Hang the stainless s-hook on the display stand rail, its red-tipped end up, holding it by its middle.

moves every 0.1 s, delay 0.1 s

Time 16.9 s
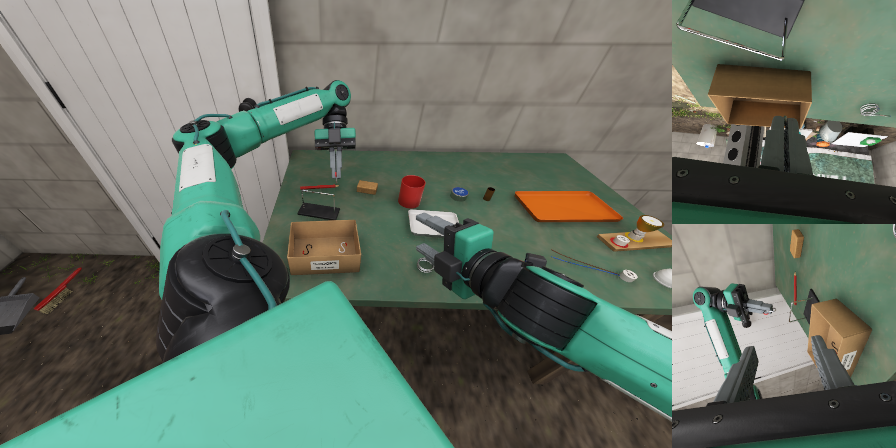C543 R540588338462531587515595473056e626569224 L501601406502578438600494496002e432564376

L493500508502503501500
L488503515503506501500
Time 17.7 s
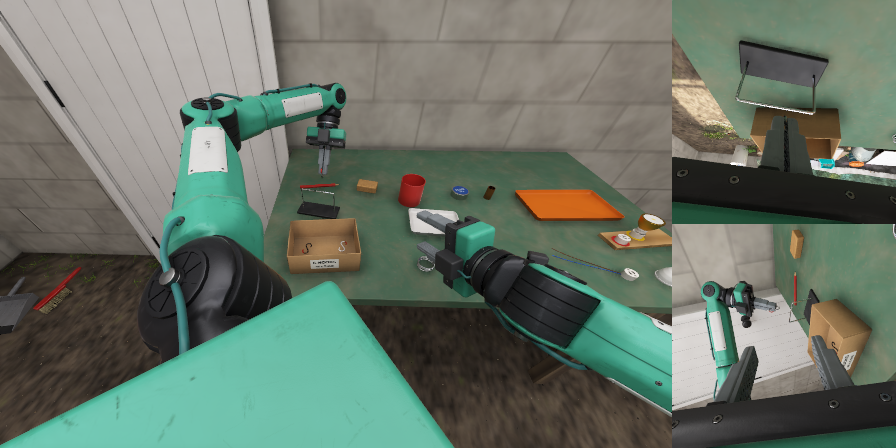C543 R540587338462531587515595473056e626568224 L490609421488583446598499478002e438555378

L499509497
hold
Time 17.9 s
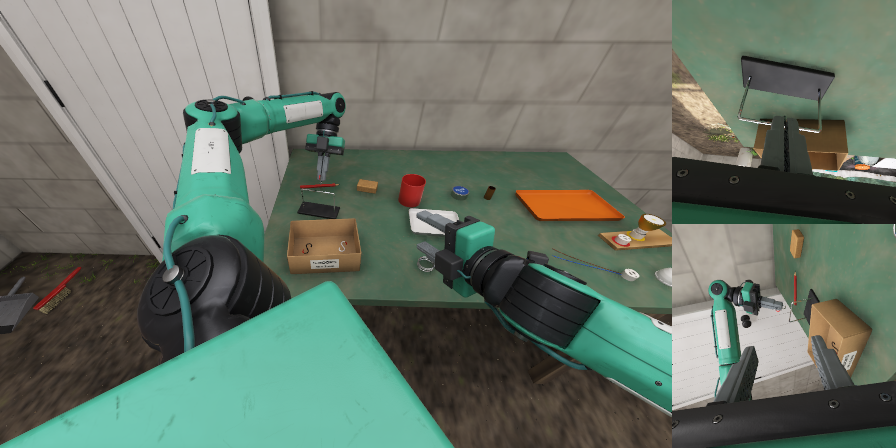C543 R540587338462531587515595473056e626568224 L490614422488584447597500477002e438556378

L500499498
hold
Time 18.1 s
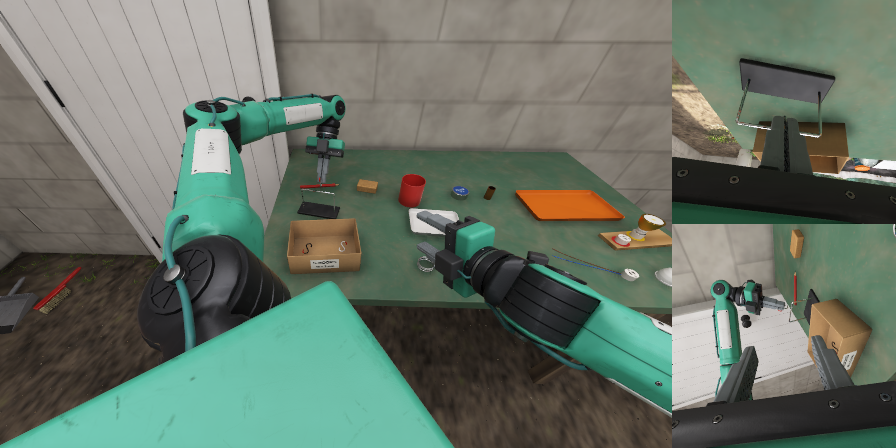C543 R540587338462531587515595473056e626568224 L490615421488584447597500477002e438556378

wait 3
L501498498
hold
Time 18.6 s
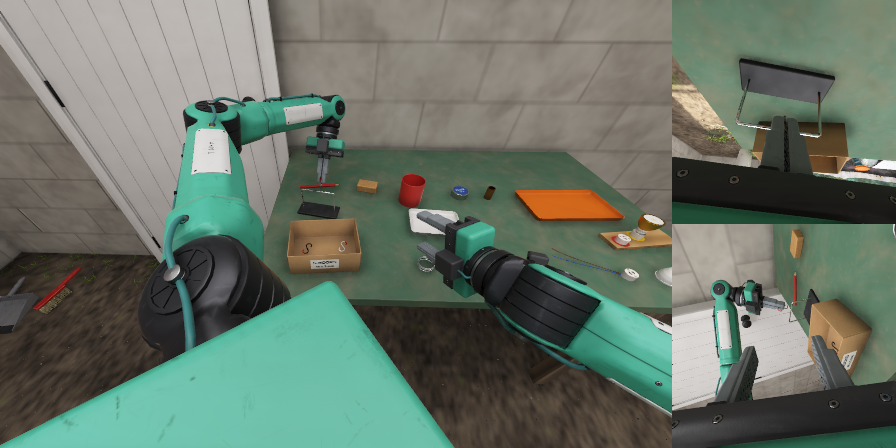C543 R540587338462531587515595473056e626568224 L490615422488584447597500477002e438556378

hold
hold
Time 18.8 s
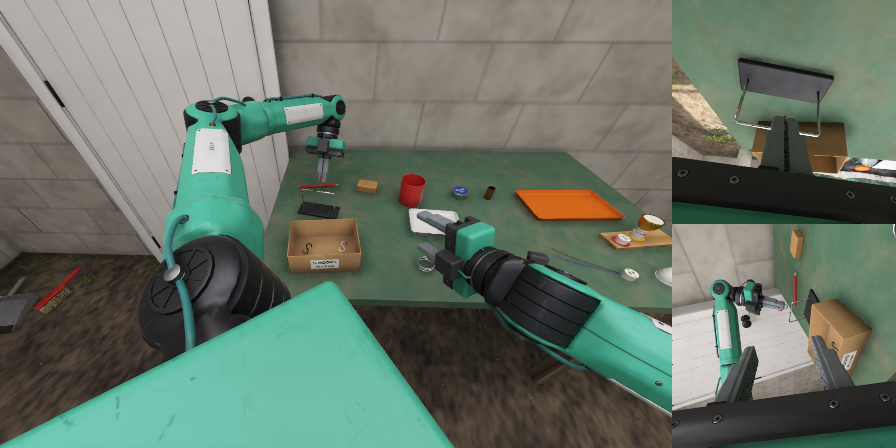C543 R540587338462531587515595473056e626568224 L490615421488584447597500477002e438556379

L498500497
L497503494
L496505491500501500500
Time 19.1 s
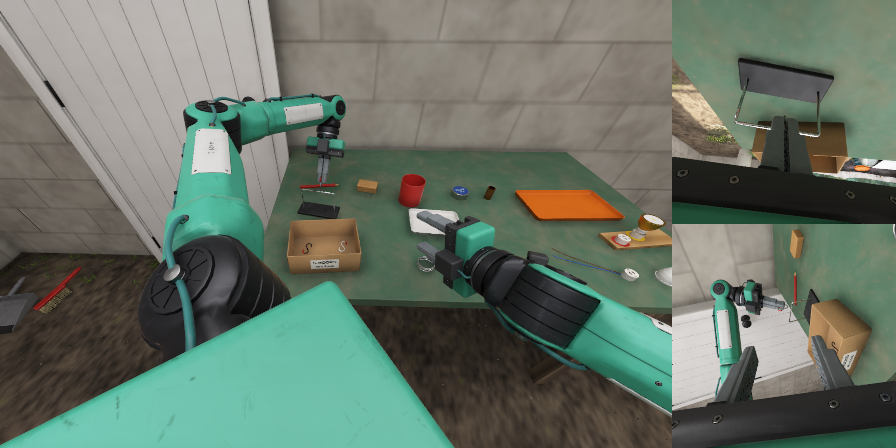C543 R540587338462531587515595473056e626568224 L490616421488584447597500477002e438556378

L496506490
L497505491
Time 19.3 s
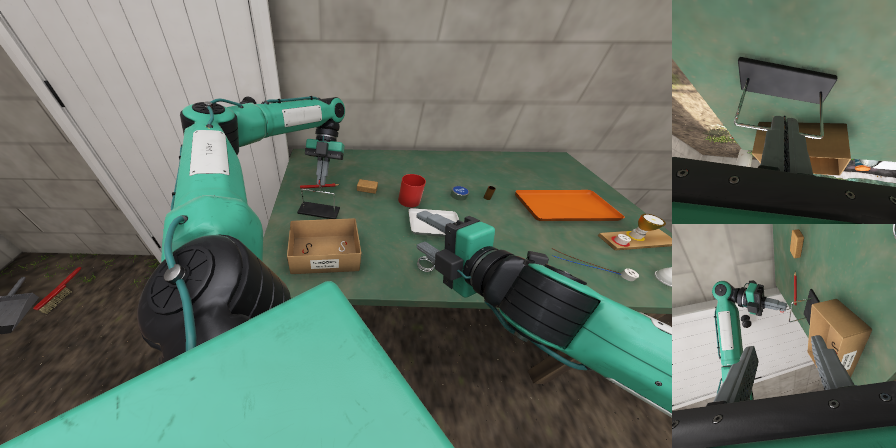C543 R540587338462531587515595473056e626568224 L489617420487584447597500477002e436557378

L497503493
L498501496
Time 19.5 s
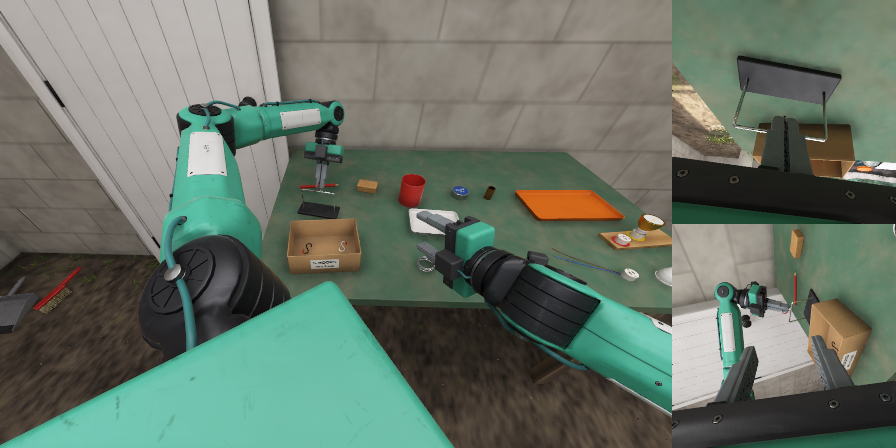C543 R540587338462531587515595473056e626568224 L488618418487584447597500476002e435557377

hold
hold
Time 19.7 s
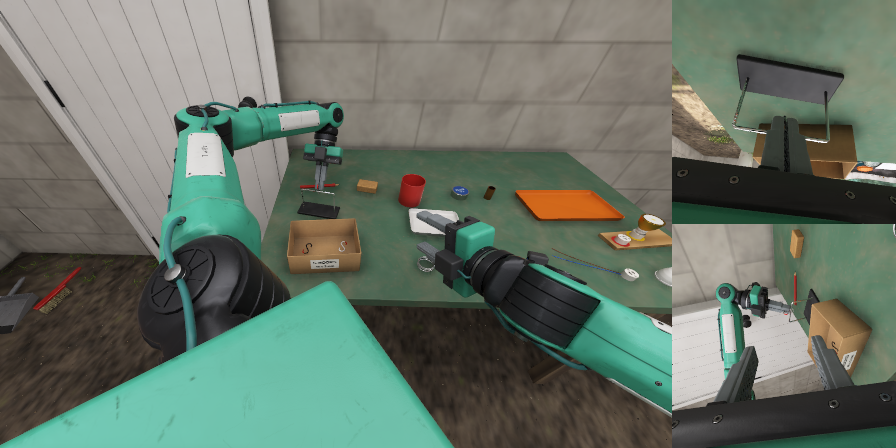C543 R540587338462531587515595473056e626568224 L488619417487584447597500476002e434558377

L500499498500500501500
L500500497
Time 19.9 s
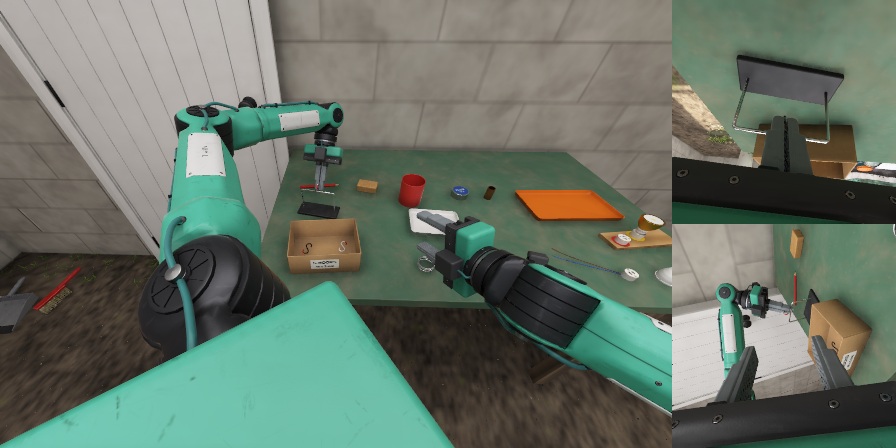C543 R540587338462531587515595473056e626568224 L488619417487584447597500476002e434558377

L500501496
L499502496
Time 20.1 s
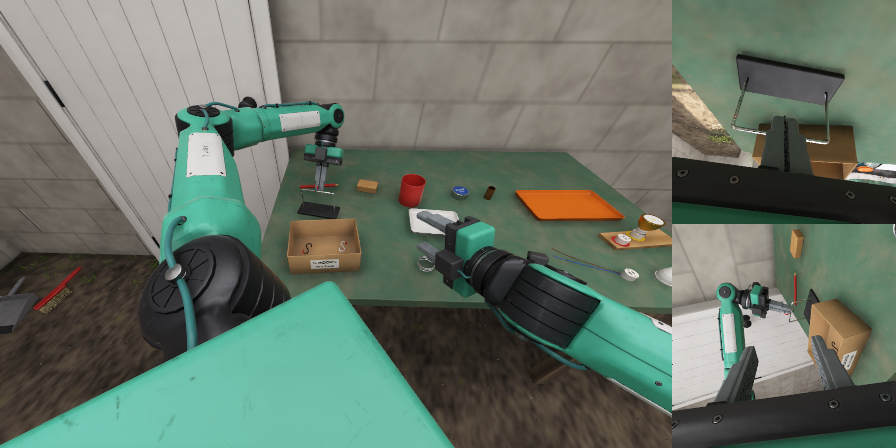C543 R540587338462531587515595473056e626568224 L488619417486584447597501476002e434558377

L499502496
L499503497
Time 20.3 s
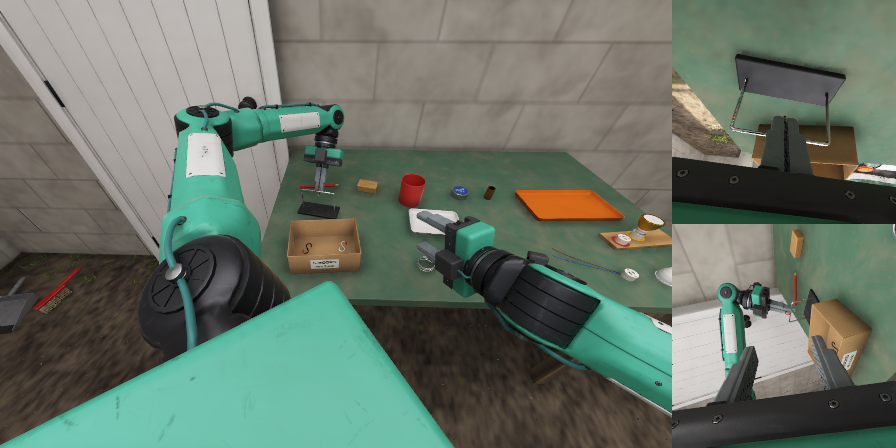C543 R540587338462531587515595473056e626568224 L488620416486584447597501476002e434558377

L500503497
L500503497
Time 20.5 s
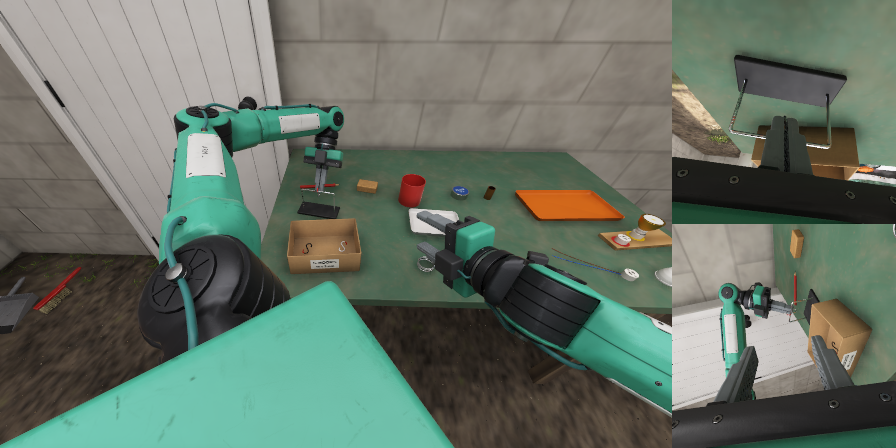C543 R540587338462531587515595473056e626568224 L488621416486584447597501476002e434558377

L499502498
L499502499
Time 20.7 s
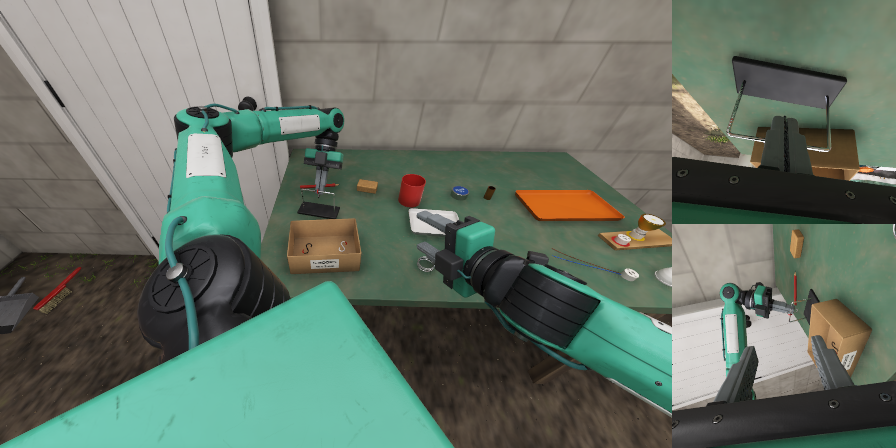C543 R540587338462531587515595473056e626568224 L488622415486584447597501476002e434558377

L500502499
L500501499
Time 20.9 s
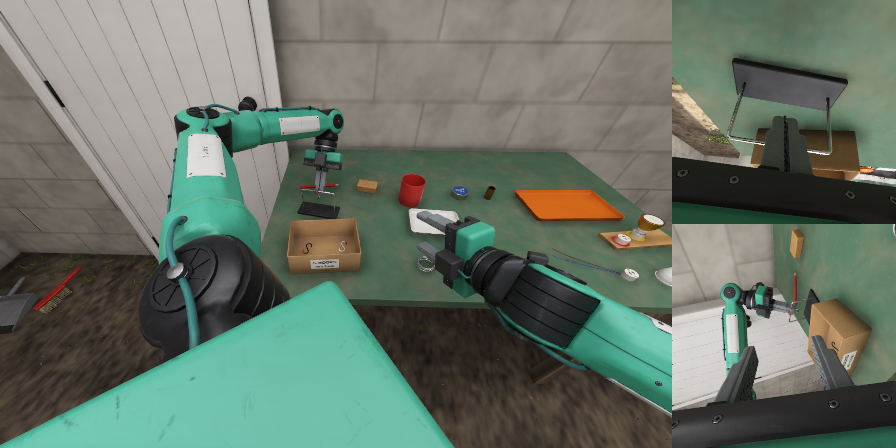C543 R540587338462531587515595473056e626568224 L488623416487584447597501476002e434558377

L500500499
hold
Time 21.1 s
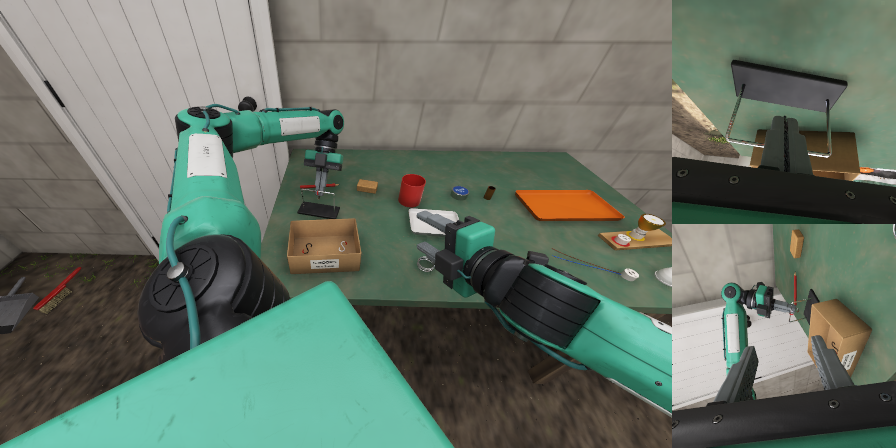C543 R540587338462531587515595473056e626568224 L488623416487584447597501476002e434558377

hold
L499499499500500500520
hold
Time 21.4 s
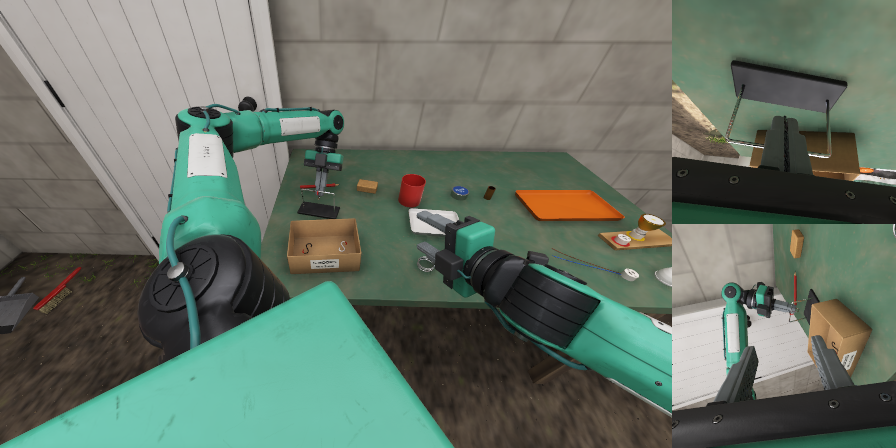C543 R540587338462531587515595473056e626568224 L488623416487584447597501476002e434558377

hold
L500498498
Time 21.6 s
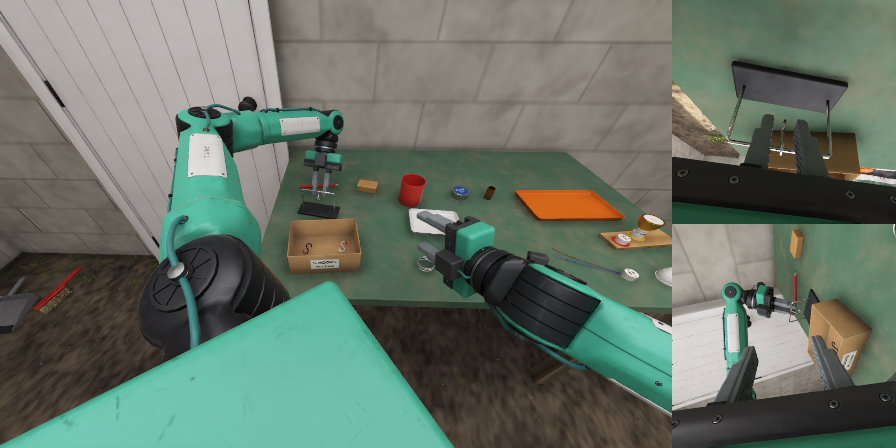C543 R540587338462531587515595473056e626568224 L488624416487584447597501476022e434558377

L500497499501500500500
L501494502
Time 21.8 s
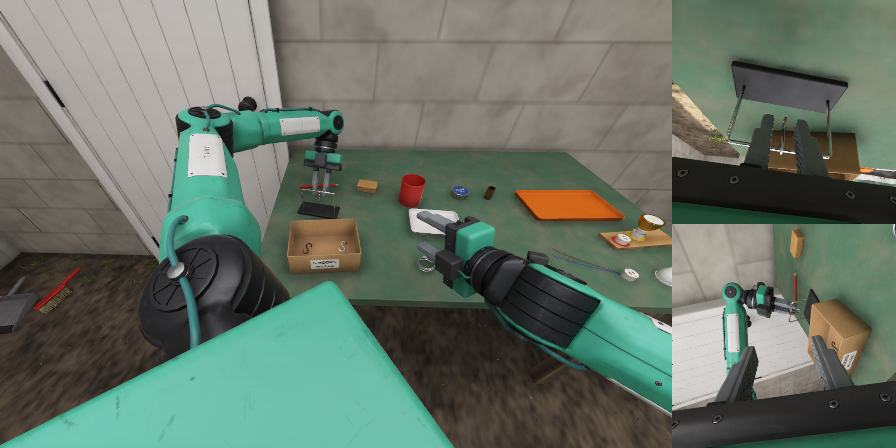C543 R540587338462531587515595473056e626568224 L488624416486584447597501476022e434558377

L501490505502500499500
L503481509505500499500
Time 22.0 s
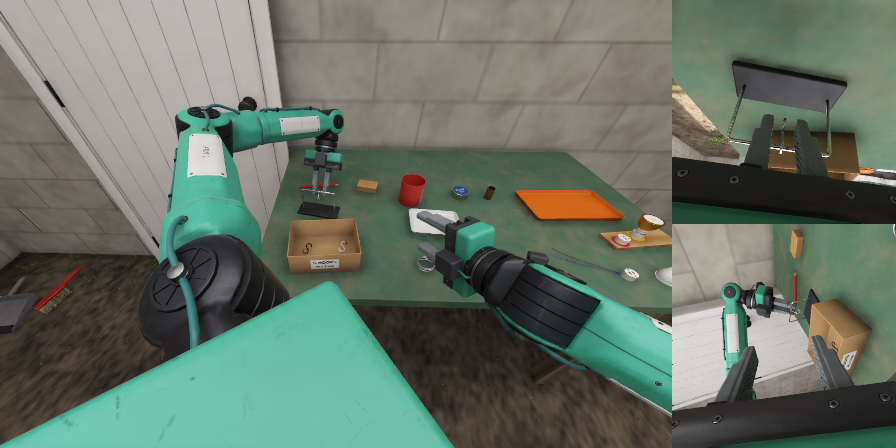C543 R540587338462531587515595473056e626568224 L488623416487584447597501476022e434558377

L503473513508500498500
L504465514512500497500
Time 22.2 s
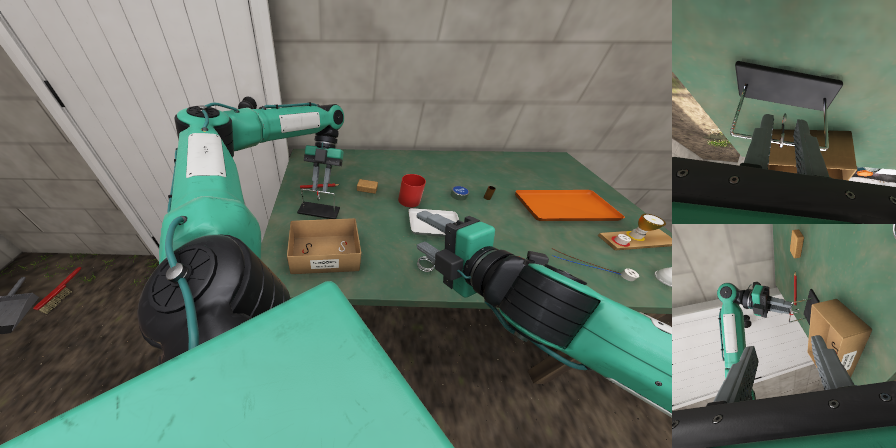C543 R540587338462531587515595473056e626568224 L489619418487586450597501476022e434558377

L503460513515500496500
L503461510515500496500
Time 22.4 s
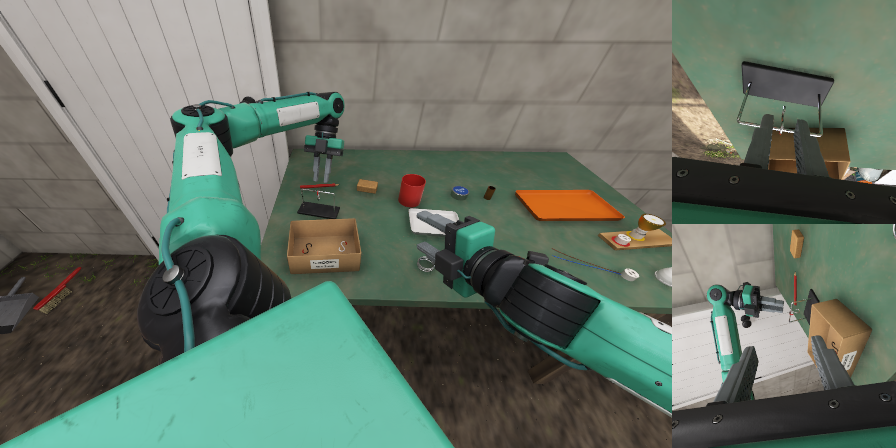C543 R540587338462531587515595473056e626568224 L490612422489590458597500476022e432557376

L502467508512500497500
L502476506509500498500
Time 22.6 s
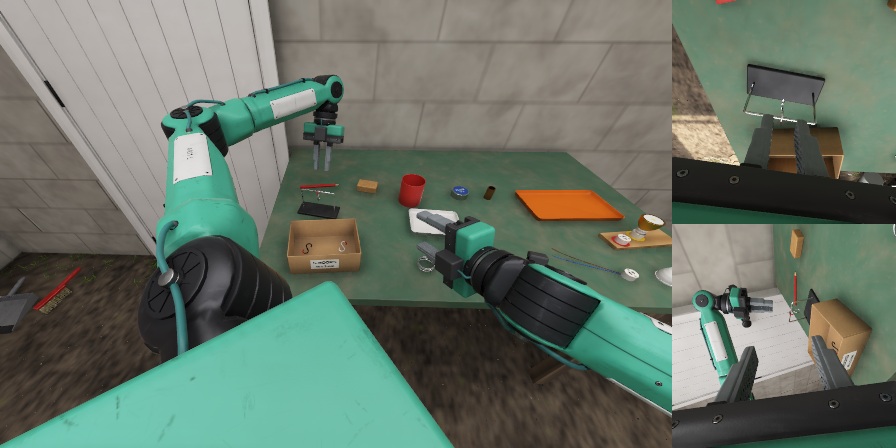C543 R540587338462531587515595473056e626568224 L490604425492595468597500477022e430557375

L502485504506500499500
L500492501
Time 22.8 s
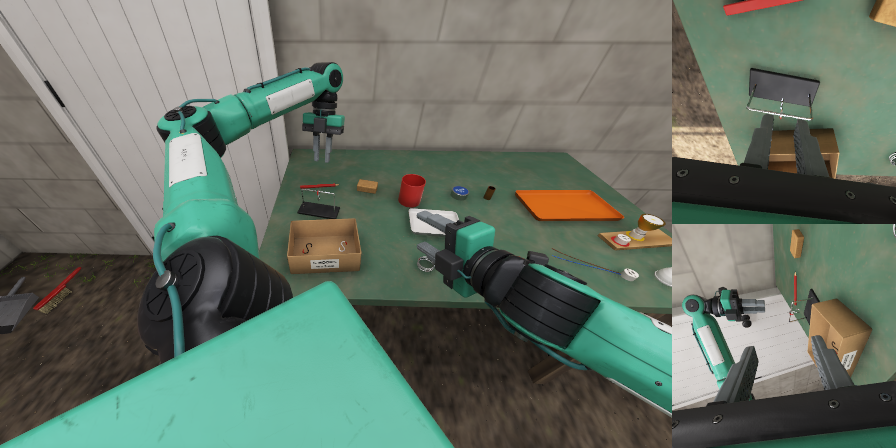C543 R540587338462531587515595473056e626568224 L491598426494597475597500477022e429557375

L499496499501500500500
hold
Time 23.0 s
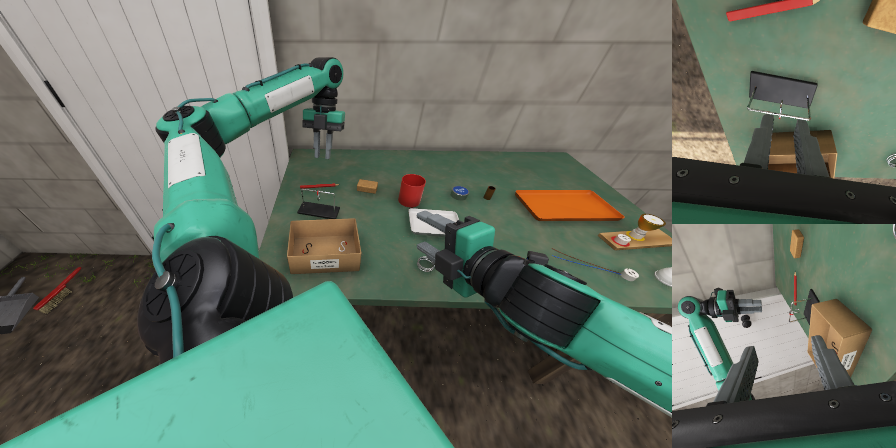C543 R540587338462531587515595473056e626568224 L491597427494597477597500477022e428557374

hold
hold
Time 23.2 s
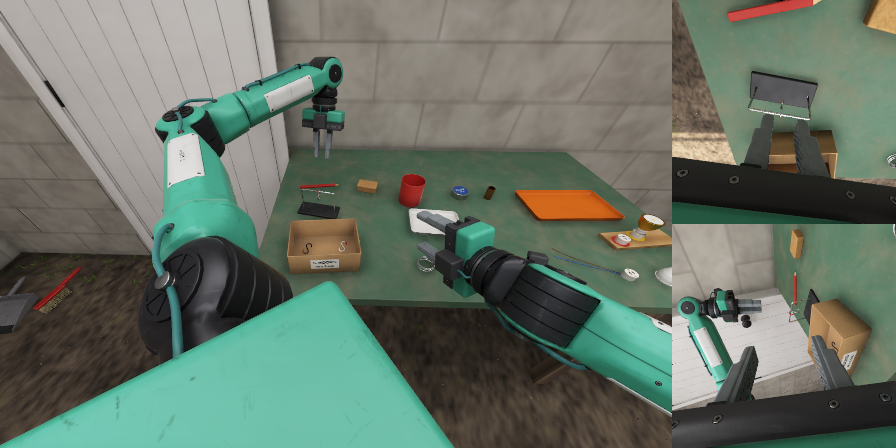C543 R540587338462531587515595473056e626568224 L491596427494597478597500477022e428557374

hold
hold
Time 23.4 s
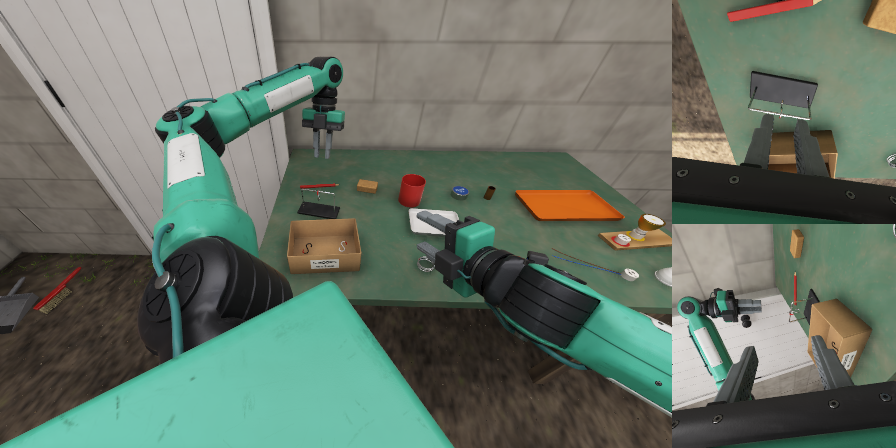C543 R540587338462531587515595473056e626568224 L491596427494597478597500477022e428557374

hold
hold
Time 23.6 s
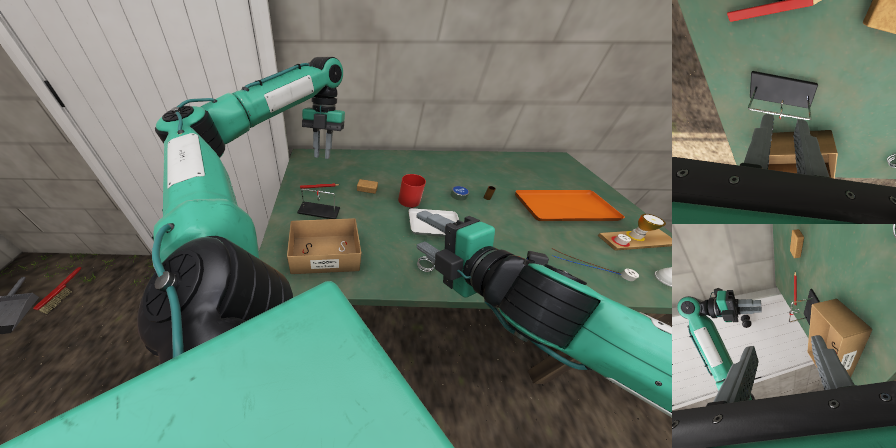C543 R540587338462531587515595473056e626568224 L491596427494597478597500477022e428557374

hold
hold
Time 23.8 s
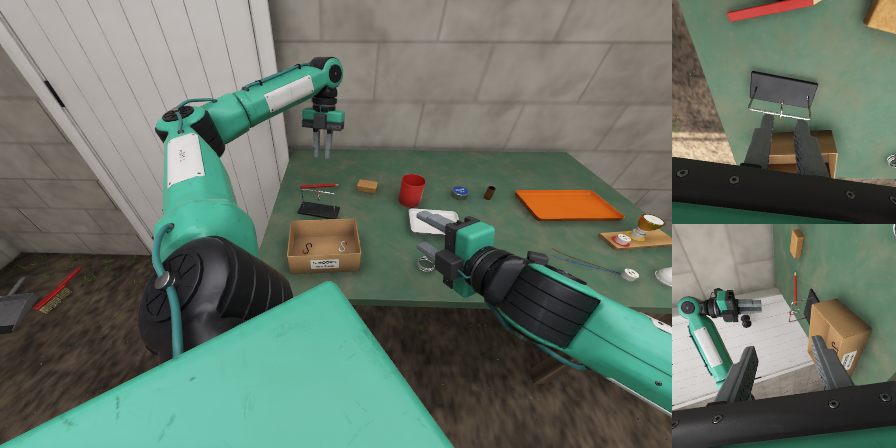C543 R540587338462531587515595473056e626568224 L491596427494597478597500477022e428557374

done
